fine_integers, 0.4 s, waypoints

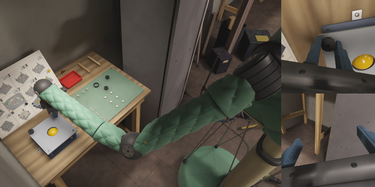R 243 -120 693, 80 58 -14, 59 -73 34, 110. L 783 722 939, 1 1 -100, -95 32 -1, 27. Base. Camera -18 894 1983, 44 -45 -78, -69 -72 3
24303,-11969,69294,-19822,-10626,-19263,11000,78293,72177,93866,-18293,25387,31,2668,0,0,0

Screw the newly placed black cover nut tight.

24283,-11961,69308,-19825,-10624,-19258,11000,78265,72153,93954,-5122,30929,190,0,5,-1,-1
